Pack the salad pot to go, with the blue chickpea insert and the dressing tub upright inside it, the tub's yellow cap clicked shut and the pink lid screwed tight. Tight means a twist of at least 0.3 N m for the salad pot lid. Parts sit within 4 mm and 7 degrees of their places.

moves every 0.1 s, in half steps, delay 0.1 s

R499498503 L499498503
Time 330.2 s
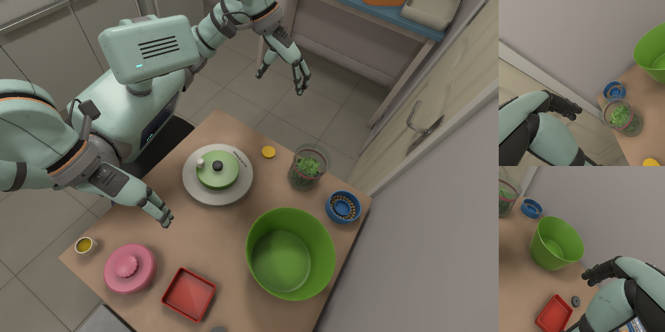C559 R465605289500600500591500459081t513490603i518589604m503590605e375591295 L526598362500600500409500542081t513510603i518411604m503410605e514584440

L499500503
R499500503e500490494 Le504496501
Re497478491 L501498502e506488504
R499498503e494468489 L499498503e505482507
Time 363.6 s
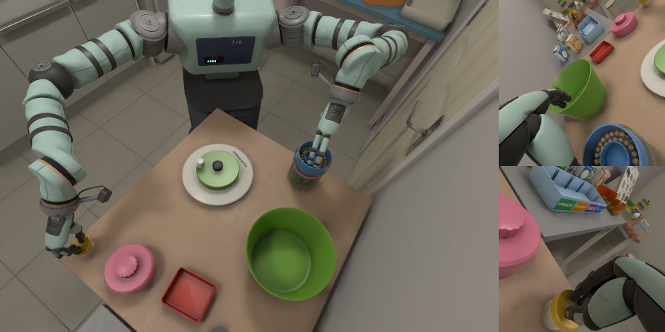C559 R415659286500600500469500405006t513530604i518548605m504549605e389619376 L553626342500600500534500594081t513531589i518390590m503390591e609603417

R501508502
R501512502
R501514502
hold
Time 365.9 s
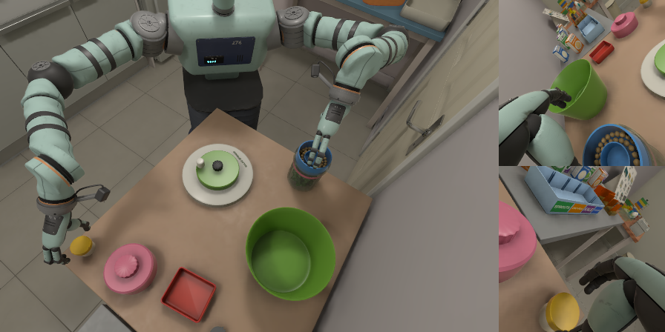C559 R415656285500600500468500405066t513500603i517580604m503576605e389618376 L553625342500600500534500594081t513531589i518390590m503390591e609603417

Ri500506499m500510500
R500496500500502500500t500496499
hold
R501496504
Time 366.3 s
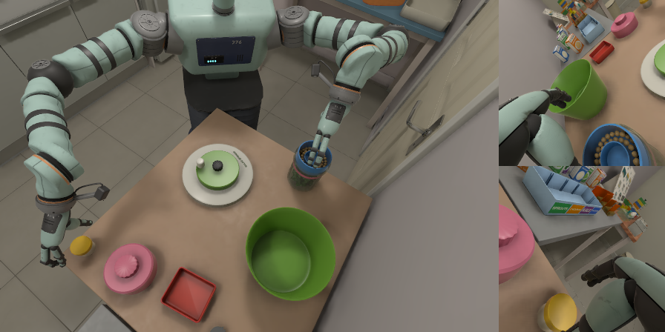C559 R415655285500600500467500406081t513490604i517587605m503589605e389618376 L553626342500600500534500594081t513531589i518390590m503390591e609603417

hold
hold
hold
R501520502t500505501i500496500m500494500
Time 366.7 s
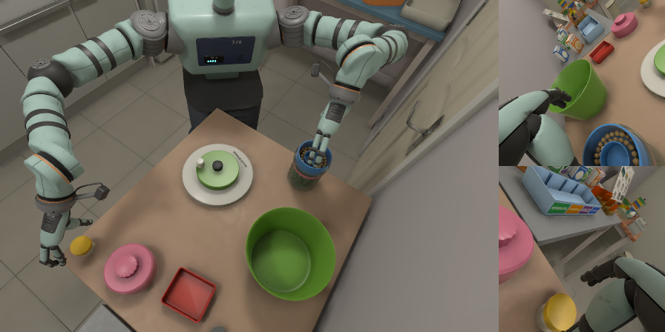C559 R415655286500600500467500406081t513489603i517586605m503590605e389618376 L553625342500600500534500594081t513531589i518390590m503390591e609603417

R501538502t500511501i500491500m500489500
R501532502t500512501i500491500m500488500
R501516502t500513500m500488500
Rt500512500i501494499m500488500
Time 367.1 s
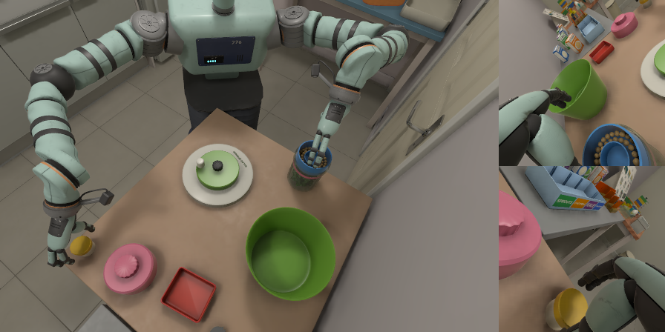C559 R415661285500600500467500406064t513500605i517576606m503579605e389620375 L553626342500600500534500594081t513531589i518390590m503390591e609603417

R499500504t500512500i501491499m500488500
Rt500513500i500490500m500488500
Rt500511500i500489500m500488500
Rt500498500i500488500m500499500
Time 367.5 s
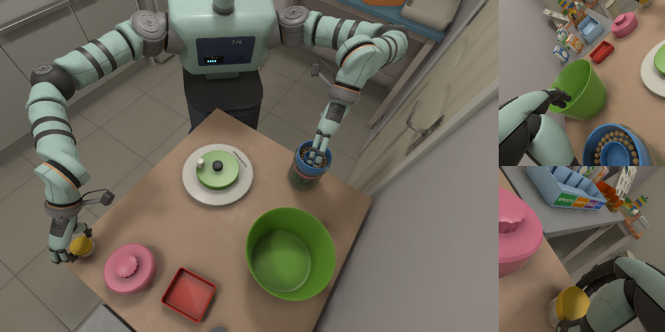C559 R415662286500600500467500406042t513512605i518567605m503566605e389621376 L553626342500600500534500594081t513531589i518390590m503390591e609603417

R501494502t500504499i500498499m500499499
R503480503501494502500t500515497i499495498m500497498
R507462508500486500500t501520497m500496499
R517448517500482500500t501518497i500492499m500495499
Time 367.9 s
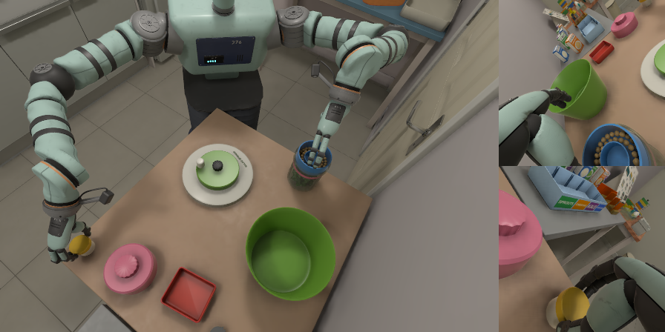C559 R415660286500600500470500405040t513513604i518565605m503565605e389620376 L553626342500600500534500594081t513531589i518390590m503390591e609603417

R528438526500480500500t501514498i500492499
R540430534500478500500t501513498
R546428539502478499500t501515497i499490498m501493498
R548428540502480499500t501518496i499489498e500468506
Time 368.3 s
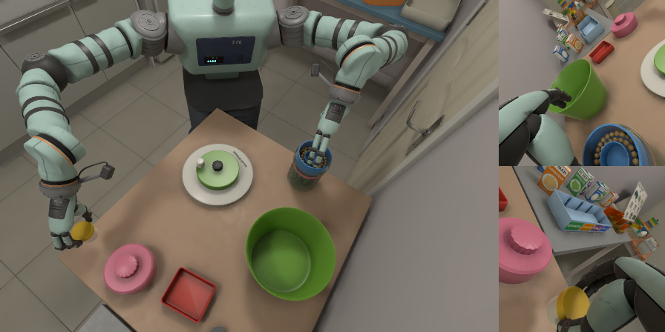C559 R422646292500600500485500401039t513514604i518565605m503566605e386615378 L553626342500600500534500594081t513531589i518390590m503390591e609603417

R549428542500480500500t501520496i500487498m501492498
R550426544500480500500i500488498m500492498
R549428542502478499500
R543434537502478499500
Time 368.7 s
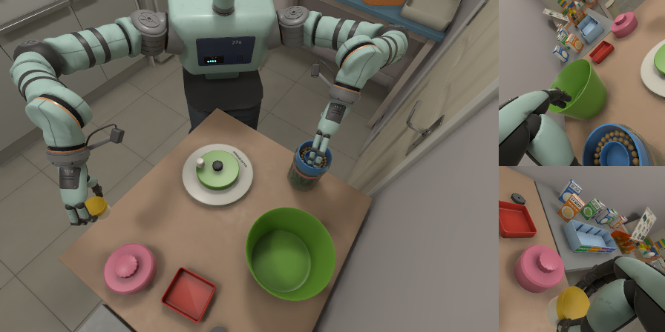C559 R432631301500600500501500400039t513514604i518565605m503565605e386608380 L553626342500600500534500594081t513531589i518390590m503390591e609603417

R538444533499480498500
R530456525499482498500
R521466518502484499500
R510480511502490499500
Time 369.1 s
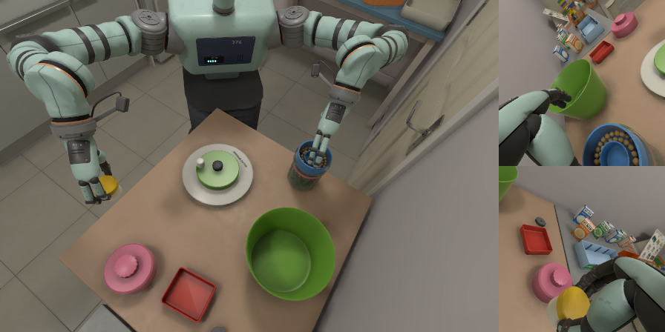C559 R440620307500600500516500401038t513514604i518565605m503565605e387604380 L553626342500600500534500594081t513531589i518390590m503390591e609603417

R504492505500496500500
hold
hold
B500500501
B499502509
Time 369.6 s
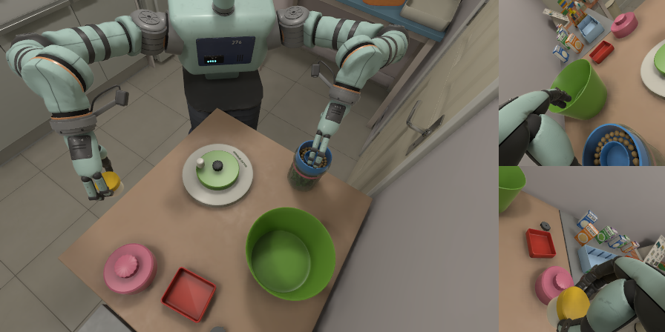C559 R441619307500600500519500402038t513514604i518565605m503565605e388603379 L553626342500600500534500594081t513531589i518390590m503390591e609603417

B497505523
R504496505 B494508539
B492510553
B491512562
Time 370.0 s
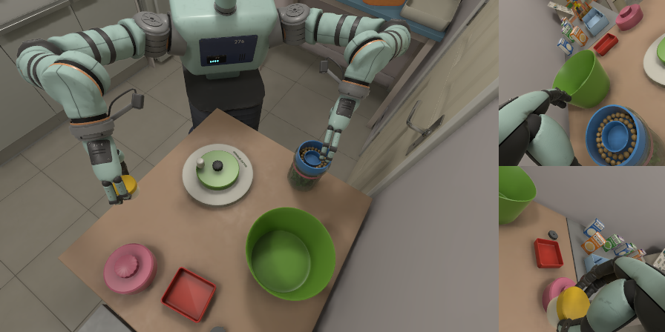C559 R449620306500600500524500403038t513514604i518565605m503565605e396603375 L560626346501600500530500596081t513531589i518390590m503390591e614603427

B491513566
B491513566
B491513562
B492511553
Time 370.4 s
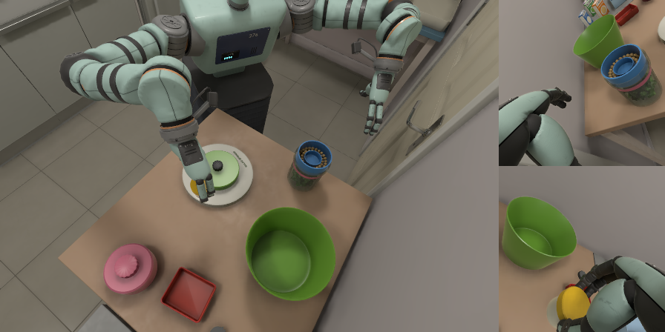C559 R492619309500600500544500410038t513514604i518565605m503565605e422603364 L592626371500600500508500600081t513531589i518390590m503390591e625603458

B494508540
B497505525
hold
hold
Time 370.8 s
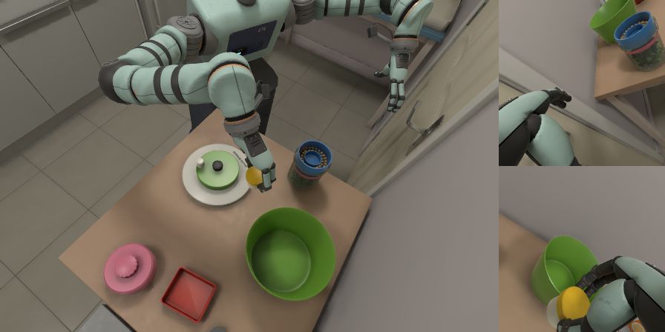C559 R517619315500600500555500417038t513514604i518565605m503565605e440603360 L607626390500600500496500600081t513531589i518390590m503390591e630603479

hold
hold
hold
hold
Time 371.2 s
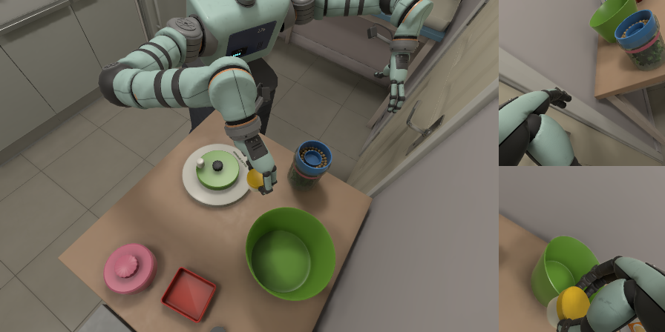C559 R516620314500600500555500417038t513514604i518565605m503565605e440603360 L607626389500600500495500600081t513531589i518390590m503390591e630603479

hold
hold
hold
hold
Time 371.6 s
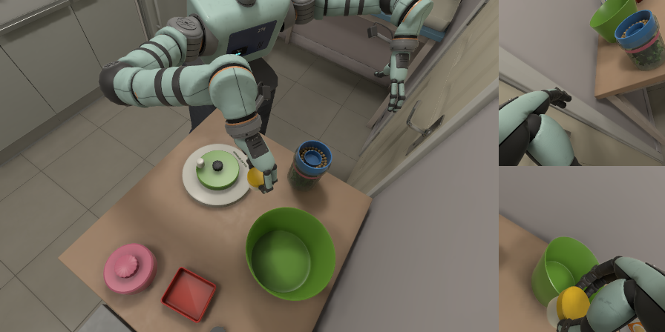C559 R516619314500600500555500417038t513514604i518565605m503565605e440603360 L607626389500600500495500600081t513531589i518390590m503390591e630603479

R516496515500492500500
R534496528500486500500
R550496539500482500500
R563496545500480500500
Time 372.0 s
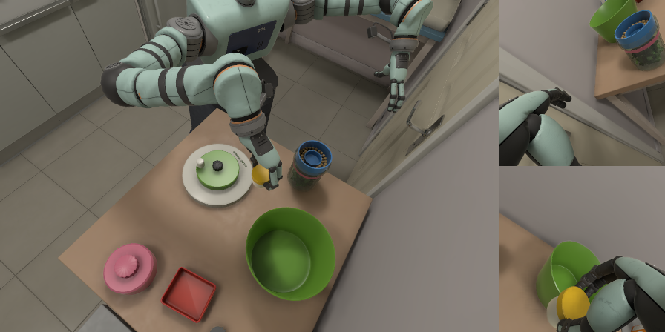C559 R520619317500600500559500420038t513514604i518565605m503565605e441604360 L607626389500600500495500600081t513531589i518390590m503390591e630603479

R575496554500478500500
R581496560499478498500
R584496563499480498500
R584498561500480500500
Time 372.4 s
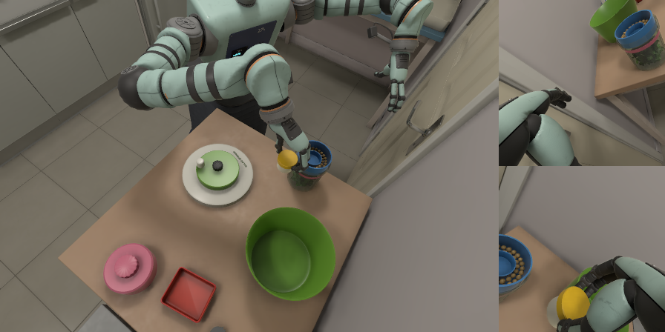C559 R536619328500600500572500430038t513514604i518565605m503565605e451603358 L607626389500600500495500600081t513531589i518390590m503390591e630603479

R575502554500478500500
R561510546499478498500
R539520531501480497500
R516526515501484497500
